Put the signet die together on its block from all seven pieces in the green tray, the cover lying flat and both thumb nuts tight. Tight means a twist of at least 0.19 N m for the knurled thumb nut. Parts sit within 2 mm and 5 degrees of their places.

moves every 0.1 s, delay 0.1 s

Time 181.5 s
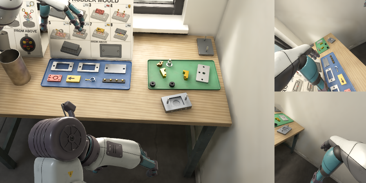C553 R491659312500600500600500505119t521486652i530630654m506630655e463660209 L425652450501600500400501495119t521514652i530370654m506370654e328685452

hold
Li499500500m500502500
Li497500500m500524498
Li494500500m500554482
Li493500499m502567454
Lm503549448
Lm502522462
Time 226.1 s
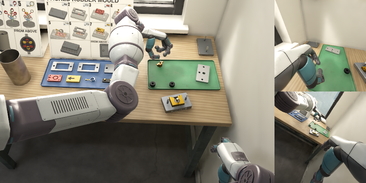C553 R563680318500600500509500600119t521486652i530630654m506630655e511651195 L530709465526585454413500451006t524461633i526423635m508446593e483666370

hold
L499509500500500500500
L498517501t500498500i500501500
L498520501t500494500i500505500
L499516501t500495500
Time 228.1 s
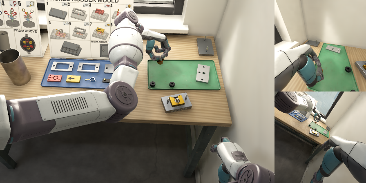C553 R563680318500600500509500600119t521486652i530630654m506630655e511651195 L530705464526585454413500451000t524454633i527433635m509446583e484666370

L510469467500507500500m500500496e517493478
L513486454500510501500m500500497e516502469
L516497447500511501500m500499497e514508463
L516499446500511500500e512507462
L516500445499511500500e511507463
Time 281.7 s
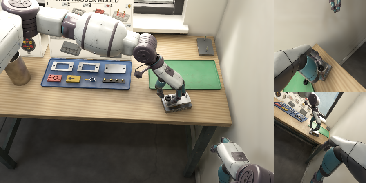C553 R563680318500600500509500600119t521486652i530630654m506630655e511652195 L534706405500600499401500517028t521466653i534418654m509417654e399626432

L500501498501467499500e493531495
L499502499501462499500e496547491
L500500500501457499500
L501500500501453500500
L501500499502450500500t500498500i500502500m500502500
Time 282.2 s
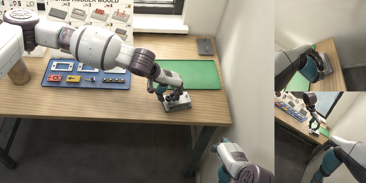C553 R563680318500600500509500600119t521486652i530630654m506630655e511651195 L533706405501600498412500453028t521466653i534418654m509417654e399648427

L501501498502450500500t500495500i500504500m500505500
L501500498502453500500i500504500
L501500499502462501500t500496500i500504500m500505500e539537474
L501500499502474502500t500497500i500504500m500504500
Lt500499500i499500500m500501500
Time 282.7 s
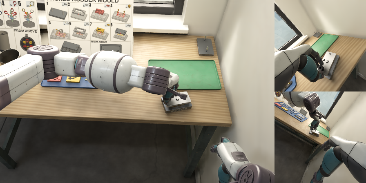C553 R563680318500600500509500600119t521486652i530630654m506630655e511651195 L534707405503600499470499405019t521462653i534422654m509423654e416670414

L500501499501500501500t501494498i499502499m499502498
L500500500501512501500t501489497i499504499m499504498
L499500500501524500500t501492498i500504499
L499499501500537500500
L499499501499546500500t501492498e460448530
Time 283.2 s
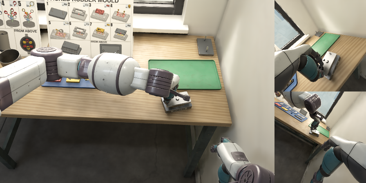C553 R563680318500600500509500600119t521486652i530630654m506630655e511651195 L534707404501600500454501411016t521460653i533423654m508423654e409664419

L499499501499550500500t501490497i499504498m500504498
L499499501499549500500i499505498
L500498501498544499500t500489497i499507498m500506498
L501498501498540499500e491446514
L501498501498536499500
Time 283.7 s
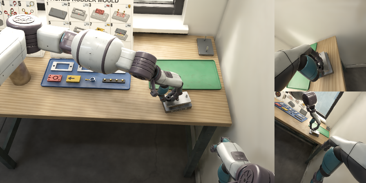C553 R563680318500600500509500600119t521486652i530630654m506630655e511651195 L533707405500600501402500481015t521459652i534424654m509424654e397636430

L501498501498533499500e502466506
L500498501498530499500
L500498501499529500500e505498500
L501499501499530500500
L501498501499531500500
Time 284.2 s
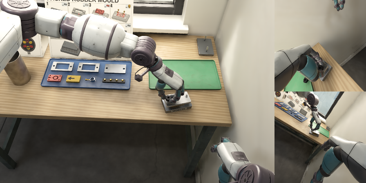C553 R563680318500600500509500600119t521486652i530630654m506630655e511651195 L534707405500600500405500530015t521459653i534424654m509424654e400630431

L500499500499532501500
L501499500500537501500
L501499500500542501500
L501499500500546501500
L501499500500549502500
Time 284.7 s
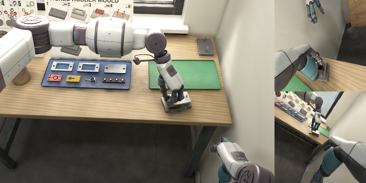C553 R563680318500600500509500600119t521486652i530630654m506630655e511651195 L534707405501600500450501587014t521459653i534424654m509424654e413649425

L501499499501550502500
L501499499501549502500t500491498i499504499m500504499
L500499499501541502500t500497499i500502499m500502499e547503482
L500499499501531502500t500500499i500499500m500499500
L500499499502517502500t500500499
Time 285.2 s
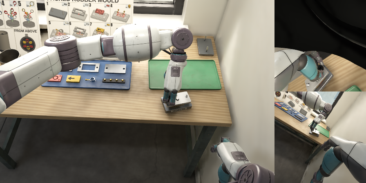C553 R563680318500600500509500600119t521486652i530630654m506630655e511651195 L535707405502600499525501597016t521461653i534424654m509424654e436655415

L500500499502507502500t500500499i500499500m500499500
L499499500t499500500i500498500m500498500
Lt500501500i500497500m500497500
Lt500503500i500496500m500496500
L500501500500498501500t500503500
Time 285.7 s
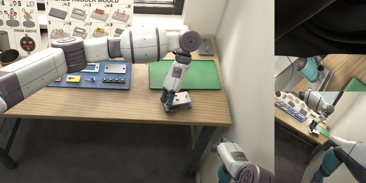C553 R563680318500600500509500600119t521486652i530630654m506630655e511651195 L535706405500600500531500595023t521463653i534420654m509421654e438655414

L500501501500491500500t500502500
L500500501500481500500m500498500
L499499501500468500500t500501500i500499500
L498500500500457499500
L498500501500451499500t500501501e444486523
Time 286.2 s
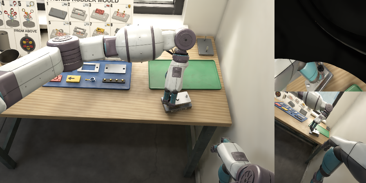C553 R563680318500600500509500600119t521486652i530630654m506630655e511651195 L535707405499600501497499600027t521465652i534418654m509418654e427655419

L498499501500450498500
L499498500499451498500
L499498499499454498500
L499499499499459498500e465456516
L500499499500464497500
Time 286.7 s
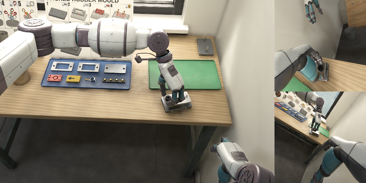C553 R563680318500600500509500600119t521486652i530630654m506630655e511651195 L534707405498600500419499558028t521466653i534418654m509418654e404640429

L500499499500468498500
L499500499500469498500
L500500499500470498500
L500500498500471499500e493497501
L500501497500470499500e492522497
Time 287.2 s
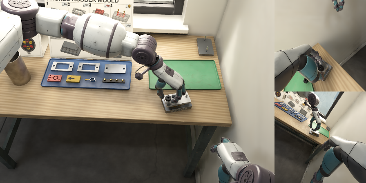C553 R563680318500600500509500600119t521486652i530630654m506630655e511651195 L534706405500600499401500512028t521466653i534418654m509418654e398628431

L499502498501466499500e493546491
L500500500501461499500
L500500500501456500500
L501500499502452500500t500498500i500499501
L501501498502450500500t500495500i500503501m500503501
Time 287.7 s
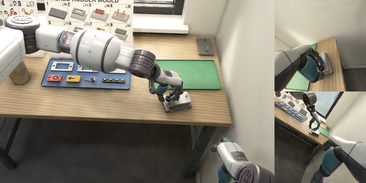C553 R563680318500600500509500600119t521486652i530630654m506630655e511651195 L533707405501600498415500447028t521466653i534418654m509418654e400653425

L502500499502450500500t500494500i500504500m500504500
L501500498502457501500t500494500i500506500m500505500
L501500498502467501500i500506500m500505500
L501500499502480501500t501497499i499502500m500501500
Lt502492497i499503498m500502498
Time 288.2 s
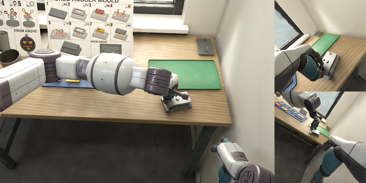C553 R563680318500600500509500600119t521486652i530630654m506630655e511651195 L534707404503600499474500403017t520461654i534423655m509423655e416673412

L500500500501505501500t502489497i499503498m500503498
L499500500501517501500t502490497e486483514
L499499501500530500500t502489497i499505499m500504499
L499499502500541500500m500505498
L499499502499548500500t501488496i499506498m500505498
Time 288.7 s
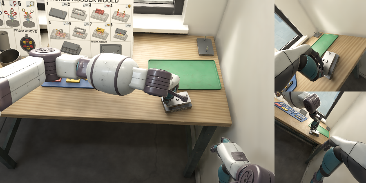C553 R563680318500600500509500600119t521486652i530630654m506630655e511652195 L534707404501600500448501415015t521459653i533423654m509423654e407663420

L500499501499550500500m500505498e465439528
L500498501498548500500
L500498501498546499500t500488497
L501498501498542499500e494444514
L501497501498536499500e503456509
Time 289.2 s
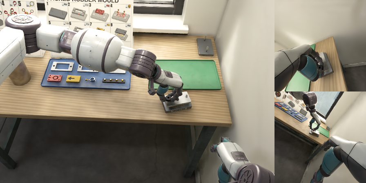C553 R563680318500600500509500600119t521486652i530630654m506630655e511652195 L533707405500600501401500490015t520458653i534424654m509423654e397635430

L501498502498532499500e506475504
L501498501498530499500
L501498501499530500500
L501498501499531500500
L501498500499532500500
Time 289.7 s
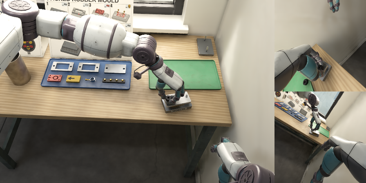C553 R563680318500600500509500600119t521486652i530630654m506630655e511651195 L534707405500600500408500539015t520458653i534424654m509423654e400635430

L501498500499536500500
L501498500499541501500
L502499499500546501500
L502499499500549502500
L501499499500550502500
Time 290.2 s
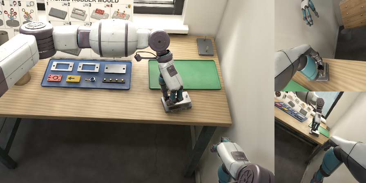C553 R563680318500600500509500600119t521486652i530630654m506630655e511651195 L534707406501600500455501589014t521458653i534423654m509423654e417653422

L501499498501550502500t501490497i499506499
L501498498501543502500t500495499i500502500m500502499
L501498498501534502500t501500500i500499500m500499500e538499486
L500499498501521502500
Lt500500499i500498500m500499500
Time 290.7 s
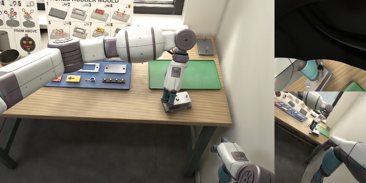C553 R563681318500600500509500600119t521486652i530630654m506630655e511651195 L535707405501600500529500596018t521461653i534423654m509422654e438656415

Lt499500499m500498500
L500499500t499500499i500497500m500497500
Lt499502500i500496500m500496500
Lt500503500i500498500
Lm500499500
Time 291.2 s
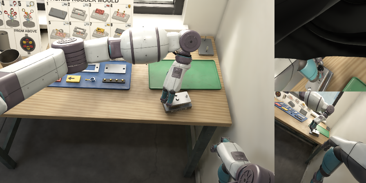C553 R563680318500600500509500600119t521486652i530630654m506630655e511651195 L535706405500600501531499595023t520463653i534419654m509419654e439656414

L499500500500493500500t500503500
L499500500500483500500t501502500i500499500
L499500501500470499500m500499500
L499500501500459499500
L498500501500452499500
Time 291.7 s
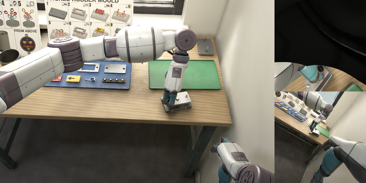C553 R563680318500600500509500600119t521486652i530630654m506630655e511651195 L535707405499600501501499600028t521466653i534418654m509418654e428656418

L498499500499450498500e444480523
L499498500499451498500
L499498500499453498500
L500499499499457497500
L500499499499463497500
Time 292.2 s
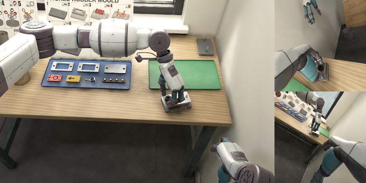C553 R563680318500600500509500600119t521486652i530630654m506630655e511651195 L534707405498600500425499566028t521466653i534418654m509417654e404642428

L500499499500467498500
L500500499500468498500
L500501498500469498500e491480504
L500500498500470499500e492502500
L500501497500469499500e491528495
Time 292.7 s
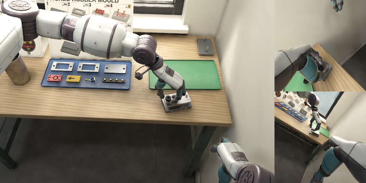C553 R563680318500600500509500600119t521486652i530630654m506630655e511651195 L534707405500600499401500513028t521466653i534418654m509417654e398631431

L499501499500465499500e493545490
L499501500501461499500
L500499500502456500500
L501500499502452500500
L502500498502450500500t500497500i500503500m500503500
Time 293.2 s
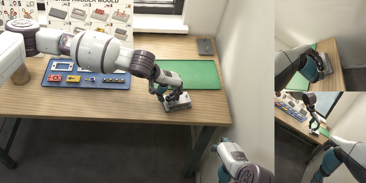C553 R563680318500600500509500600119t521486652i530630654m506630655e511651195 L533707405501600498420500440028t521466653i534418654m509417654e400656424

L502501499502450500500t500496500i500504500
L501500498502457501500i500504500m500504500
L501500498502467501500t500497500i500504500m500504500e536528477
L501500498502480501500t500497500i500504500
L500500499t500497500m500504500
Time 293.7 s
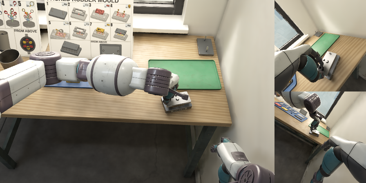C553 R563680318500600500509500600119t521486652i530630654m506630655e511651195 L534707404503600499472500404019t521462653i534423654m509422654e416674412

L499500500501505501500t501500500i499500500m500499500
L499500500500517501500t501495499i499502499m500502499
L499500500500530501500t501490497i499505498m500504498
L499500501500541500500t500488496i499507498m500505498
L499499501499548500500i499507498m500506498e459448531
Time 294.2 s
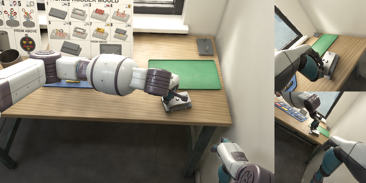C553 R563680318500600500509500600119t521486652i530630654m506630655e511651195 L534707404501600500448501415016t522460653i534424654m509423654e407666418

L499499501498550500500t500489497
L500499501498548499500
L500498501498545499500
L500498500498541499500e495444515
L500498501498536499500e503450511
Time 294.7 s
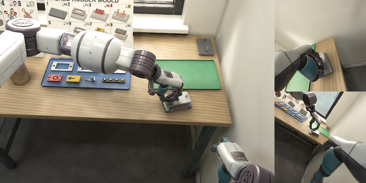C553 R563680318500600500509500600119t521486652i530630654m506630655e511651195 L533707405500600500402500482015t522459652i534424654m509423654e396639429

L500498501498532499500e505465507
L500498501498530500500
L501498501499531500500
L501498501499532500500
L500499501499532500500
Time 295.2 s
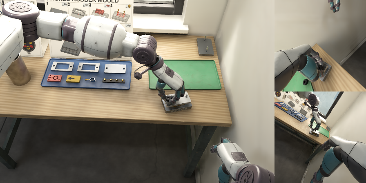C553 R563680318500600500509500600119t521486652i530630654m506630655e511652195 L534707405500600500408500539015t521459653i533424654m509424654e400636430

L500499501499536501500
L501499500500542501500
L501499500500546501500
L501499500500549501500
L501499499500550502500e558517479
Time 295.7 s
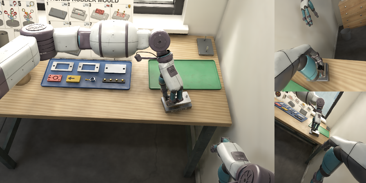C553 R563680318500600500509500600119t521486652i530630654m506630655e511652195 L534707405501600500456501590015t522459652i534424654m509423654e417654422

L501499499501550502500t500491497
L501499499502543502500t500496499i500502499m500502499
L501499499502533502500t500499500i500499500m500499500e537498486
L500499499501519502500t500499500
L500499500501508502500t500500499i500499500m500498500
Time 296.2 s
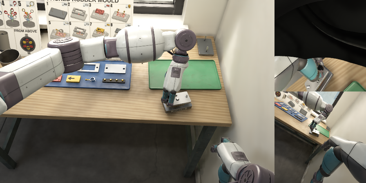C553 R563680318500600500509500600119t521486652i530630654m506630655e511651195 L535707405501600500529500596018t522461653i534423654m509423654e438656415

Lt500500499i500499500
Lt500501499i500497500m500497500
Lt499503500i500496500m500496500
Lm500497500
L500500500500493500500t500502500
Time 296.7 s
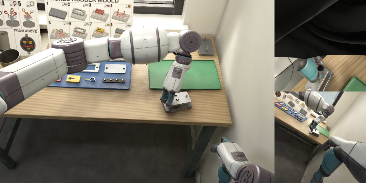C553 R563680318500600500509500600119t521486652i530630654m506630655e511651195 L535707405500600501531499595024t521464652i534420654m509418654e439656414

L500500500500483500500t500502500i500498500e484497509
L499500501500470500500t500502501
L498499501500459499500m500499501
L498499501500452499500
L498499501499450498500
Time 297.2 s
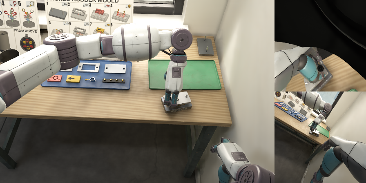C553 R563680318500600500509500600119t521486652i530630654m506630655e511652195 L534707405498600501475498597028t521466653i534418654m509417655e423653421

L499499500499451498500
L499498500499453498500e452459520
L500498499499457497500
L500499499500463497500
L499501498500467498500
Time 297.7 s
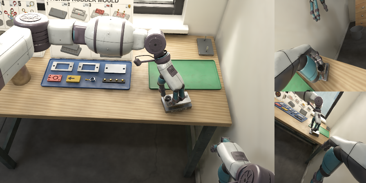C553 R563680318500600500509500600119t521486652i530630654m506630655e511651195 L534707405499600500414499551028t521466653i534418654m509417655e402636430

L500500499500469498500
L500500499500470498500
L499500498500471499500e492491502
L500500498500471499500e494514498
L500501498500466499500e493539493
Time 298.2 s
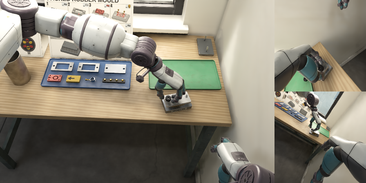C553 R563680318500600500509500600119t521486652i530630654m506630655e511651195 L533707405500600499400500499028t521466653i534418654m509417655e398629431

L500501499501460499500
L500501500501455499500
L501500499502452500500t500499500i500499501m500501500
L501500499502450500500t500495500i500502501m500504500
L501500499502450500500t500494500i500504500m500506500
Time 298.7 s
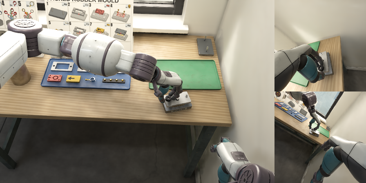C553 R563680318500600500509500600119t521486652i530630654m506630655e511651195 L533707405501600498424500435028t521466653i534417655m509418655e403657423

L501500498502456500500i500506500m500506500
L501500498502466501500t500499500m500502500
L501500499502478501500t501497499i500502499m500501499
Lt502491497i499503498m500503498
L500500500501504501500t502487496i499505498m499506497
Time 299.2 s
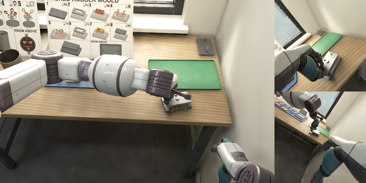C553 R563680318500600500509500600119t521486652i530630654m506630655e511651195 L534707404503600499475500403018t521461653i534423654m509423655e416673413

L500499500501516501500
L500499501500528501500t501491497m500505498e474471522
L500499501499540500500t500489497
L499499501499548500500i499505499
L499499501499551500500
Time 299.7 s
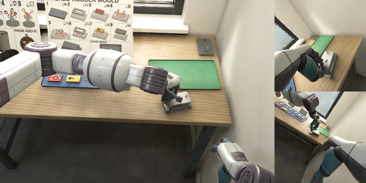C553 R563680318500600500509500600119t521486652i530630654m506630655e511651195 L534707405500600500435500424015t521459652i533424654m509424654e404657423

L500498501499549499500
L500498501498546499500e485440518
L500499500498542500500e496438515
L501498501498537499500e504454509
L501498502498532499500
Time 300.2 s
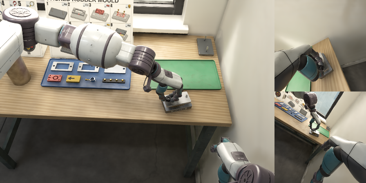C553 R563680318500600500509500600119t521486652i530630654m506630655e511652195 L533707405499600501400499495015t520459652i533423654m509423654e398630431

L501498501498530499500
L501498501498530500500
L501498501499531500500
L501498500499532500500e515529493
L501499500499536501500
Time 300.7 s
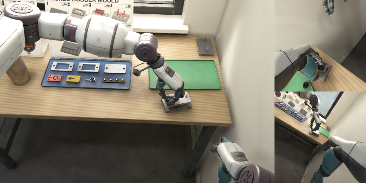C553 R563680318500600500509500600119t521486652i530630654m506630655e511651195 L534707405501600500415501553015t521459653i533423654m509424654e402637429

L501499500500541501500
L501499500500545501500
L501499499500548501500
L501499499500550502500
L501499498501551502500m500506498e559512478
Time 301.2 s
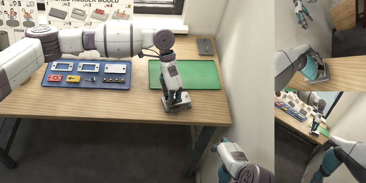C553 R563680318500600500509500600119t521486652i530630654m506630655e511651195 L534707406502600500471501596015t521458652i533423654m509423654e422655420

L501499498501544502500t501495499i500502499m500503499
L501498498501534502500t501500500i500499500m500499500
L500499499501522502500
L500499499t500500499i500499500m500498500
Lt499500499i500499500
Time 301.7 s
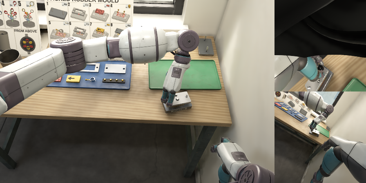C553 R563680318500600500509500600119t521486652i530630654m506630655e511651195 L535707405501600500531500595018t521461653i533423654m509423654e439656414

Lt499500499i500498500m500498500
Lt499503500i500496500m500496500
hold
L500500500500494500500m500498500
L500500500500485500500t500502500
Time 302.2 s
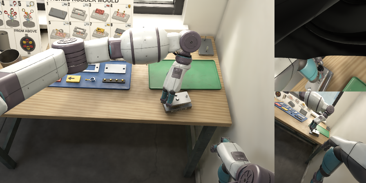C553 R563680318500600500509500600119t521486652i530630654m506630655e511651195 L535707405500600501531499595025t521464653i533419654m509418654e438656414

L499500501500472500500i500499500m500499500
L498500501500460499500t501502500
L498499501500452499500e446487522
L498498501499450498500t501501501
L499498500499451498500
